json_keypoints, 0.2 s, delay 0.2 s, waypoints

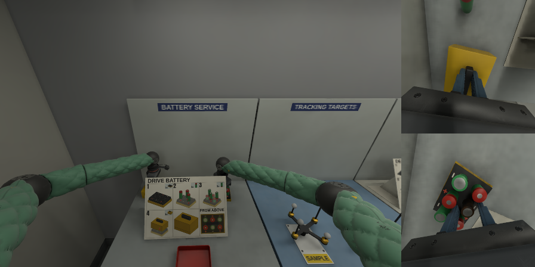R 893 -29 58, 0 0 -100, -67 -74 0, 42. L 876 402 73, 0 0 -100, -100 -4 0, 15. Base. Camera 161 15 788, 91 11 -41, 12 -99 0
{"right": {"points": [893.0, -29.7, 177.8, 913.7, -6.3, 57.9, 872.2, -52.2, 57.7]}, "left": {"points": [876.2, 402.2, 193.5, 858.6, 401.3, 73.5, 893.7, 402.7, 73.5]}, "base": [0.0, 0.0, 0.000]}

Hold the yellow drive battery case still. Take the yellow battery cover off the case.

{"right": {"points": [893.1, -29.9, 178.8, 900.4, -21.2, 58.8, 885.6, -37.3, 58.7]}, "left": {"points": [876.1, 401.3, 193.6, 846.6, 400.8, 73.6, 905.6, 403.3, 73.6]}, "base": [0.3, 0.5, 0.000]}
